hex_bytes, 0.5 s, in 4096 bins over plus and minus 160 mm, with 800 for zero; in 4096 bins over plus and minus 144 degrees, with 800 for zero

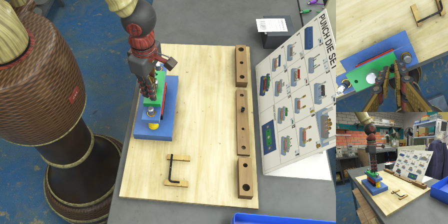R -92 729 551, 0 100 0, -47 0 -88, 10. Base. Camera 1774, -5 84 54, 100 5 0

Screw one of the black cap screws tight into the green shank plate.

80080B859800800800F1F800800800
